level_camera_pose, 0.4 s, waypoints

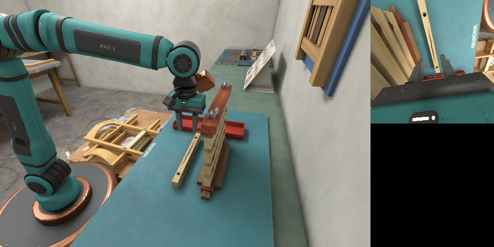R -8 341 504, 0 100 0, -95 0 33, 41. Camera 1270, -2 54 84, 100 4 0
R498585376500600500405500533041

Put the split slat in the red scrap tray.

R498615375500600500406500533041
